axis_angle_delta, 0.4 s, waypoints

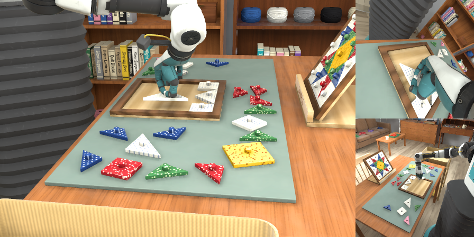R 292 -477 51, 1 0 -100, -9 100 0, 3, tips 17 33 106, 18 58 108, 6 44 67, -10 41 60, -21 41 54. Base. Camera -15 -1432 414, 31 87 -39, 94 -34 -3

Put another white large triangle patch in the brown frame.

position: -0.4 -0.3 -0.1; rotation: -0.16 0.98 0.07 0.2; gripper: 0.1; thumb: 0.0 0.1 -0.1; index: 0.0 -0.4 -0.1; middle: 0.0 0.0 0.1; ring: 0.0 0.0 0.0; little: 0.0 0.0 0.0
base: 0.0 0.0 0.0
